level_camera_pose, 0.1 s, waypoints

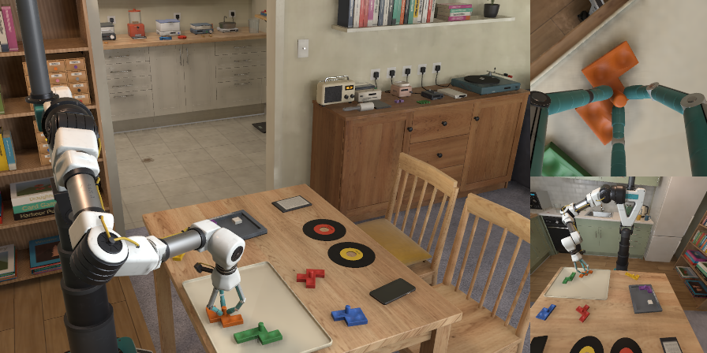R -121 1017 1296, -8 95 31, 70 -17 70, 14, tips 0 -14 200, 11 7 200, -11 6 200. Base. Camera 1802, 0 41 91, 100 0 0
R470754574492595531570483570014t500500500i500500500m500500500 B500500500

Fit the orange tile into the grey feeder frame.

R470754574492595531570483569000t500503500i498499499m502499499
